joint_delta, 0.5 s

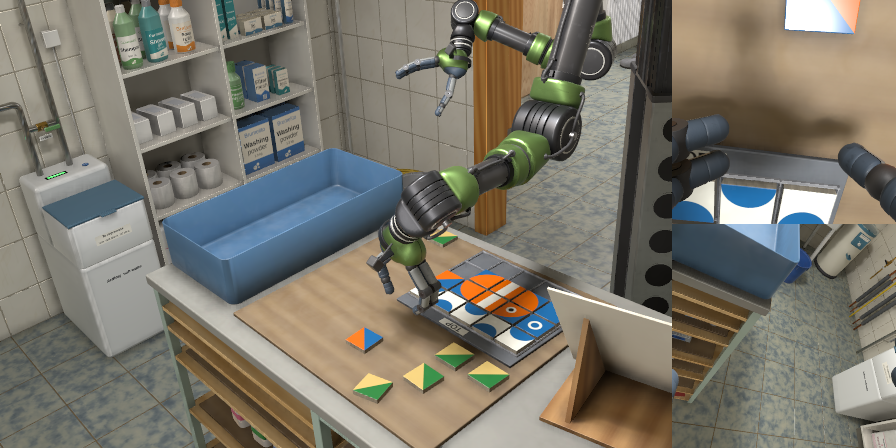R joints 17 -17 129 44 -111 0, 446 -161 196, 73 46 -50, 68 -45 58, 126, tips 0 -75 146, 12 74 147, -12 74 147. L joints 55 20 77 41 -98 91, 432 585 64, 1 -2 -100, 77 -64 2, 62, tips 0 40 139, 12 -39 140, -12 -39 140. Torso joints 784. Base. Camera 306 1659 815, 19 -86 -48, -98 -16 -10

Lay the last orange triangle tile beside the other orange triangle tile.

R502499501500499499500t500500500i500500500m500500500 L479676163500651419500t500500500i500500500m500500500 B500500500
